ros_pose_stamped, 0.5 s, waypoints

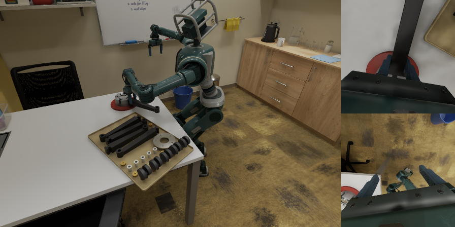R 368 -401 232, 1 0 -100, -70 -72 -1, 110. L 459 153 54, -2 0 -100, 44 90 -1, 36. Base. Camera 84 1298 733, 8 -83 -56, -100 -9 -1
right_pose: {position: {x: 0.3679, y: -0.4010, z: 0.2321}, orientation: {x: -0.927, y: 0.376, z: -0.005, w: 0.001}}
right_gripper: {position: 0.1100}
left_pose: {position: {x: 0.4588, y: 0.1527, z: 0.0544}, orientation: {x: -0.225, y: -0.974, z: 0.001, w: 0.008}}
left_gripper: {position: 0.0357}
base: {forward: 0.0000, left: 0.0000, turn_left: 0.000}

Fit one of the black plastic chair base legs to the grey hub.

right_pose: {position: {x: 0.3679, y: -0.4010, z: 0.2321}, orientation: {x: -0.929, y: 0.369, z: -0.004, w: 0.001}}
left_pose: {position: {x: 0.4592, y: 0.1531, z: 0.0535}, orientation: {x: -0.228, y: -0.974, z: -0.004, w: 0.009}}
left_gripper: {position: 0.0507}
base: {forward: -0.0002, left: 0.0002, turn_left: 0.000}
